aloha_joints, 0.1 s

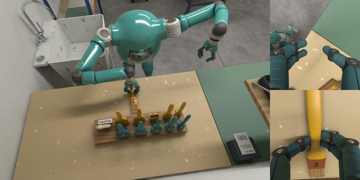R joints 100 57 -72 129 82 -87 5, 382 -93 16, 6 1 -100, 0 100 1, 17, tips 0 -16 143, 12 19 145, -12 17 145. L joints 131 132 -88 133 112 -102 -119, 278 425 178, -1 0 -100, 85 52 -1, 33, tips 0 26 145, 12 -25 147, -12 -25 147. Torso joints 398. Base. Camera 906 -91 1010, -48 2 -88, 12 99 -5
[2.295, 2.307, -1.527, 2.321, 1.954, -1.777, -2.074, 0.26, 0.000, 0.026, 0.145, 0.012, -0.025, 0.147, -0.012, -0.025, 0.147, 1.737, 0.988, -1.264, 2.256, 1.433, -1.523, 0.089, 0.13, 0.000, -0.016, 0.143, 0.012, 0.019, 0.145, -0.012, 0.017, 0.145, 0.398, 0.000, 0.000, 0.000]

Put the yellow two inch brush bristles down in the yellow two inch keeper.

[2.295, 2.307, -1.527, 2.320, 1.954, -1.778, -2.074, 0.26, 0.000, 0.026, 0.145, 0.012, -0.025, 0.147, -0.012, -0.025, 0.146, 1.749, 0.986, -1.260, 2.257, 1.442, -1.535, 0.089, 0.02, 0.000, 0.002, 0.135, 0.012, 0.003, 0.140, -0.012, 0.003, 0.140, 0.398, 0.000, 0.000, 0.000]
